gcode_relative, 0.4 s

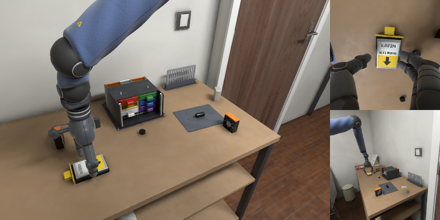R 719 213 852, 0 1 -100, 100 -3 0, 73, tips 0 -49 177, 15 47 178, -15 47 178. Base. Camera 187 274 1388, 70 -44 -56, -51 -86 4

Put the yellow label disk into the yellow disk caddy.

G91 G1 X-0.3 Y-0.3 Z0.1 A0.0 B0.0 C0.0 S58.6
M100 (thumb) 0.0 5.8 0.0
M100 (index) 0.0 -5.5 0.0
M100 (middle) 0.0 -5.5 0.0
